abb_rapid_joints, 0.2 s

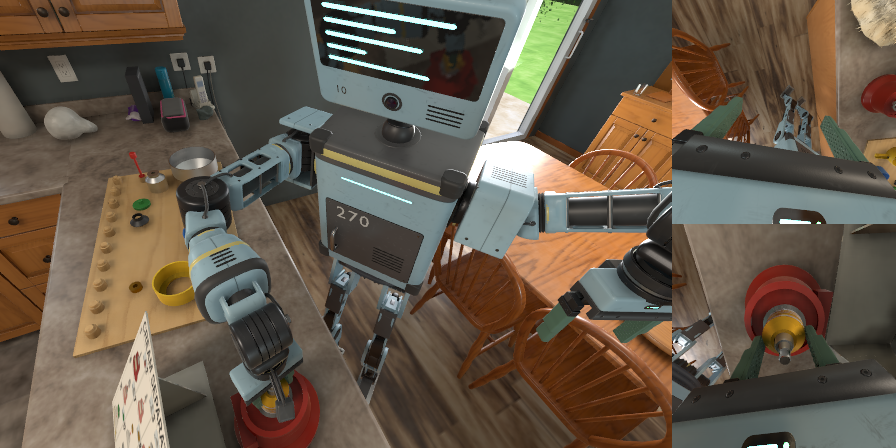R joints 103 9 -93 73 -85 88 -5, 502 -8 159, 0 1 -100, 93 -36 0, 57. L joints 16 116 22 115 128 -104 63, 271 403 388, 0 0 -100, 49 -87 0, 110. Torso joints 514. Base. Camera 652 164 797, -66 -30 -69, -47 88 6
T_ROB_R: MoveAbsJ [102.6,8.7,-93.2,73.0,-85.2,88.4,-4.9], vmax, fine, tool0;
T_ROB_R: g_MoveTo 57.1;
T_ROB_L: MoveAbsJ [16.3,116.1,22.5,115.5,127.5,-103.7,62.6], vmax, fine, tool0;
T_ROB_L: g_MoveTo 110.0;
Set_torso [514.3];
Set_base [0.0,0.0,0.0];

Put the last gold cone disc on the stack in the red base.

T_ROB_R: MoveAbsJ [102.7,8.7,-93.2,73.1,-85.2,88.4,-4.8], vmax, fine, tool0;
T_ROB_R: g_MoveTo 67.7;
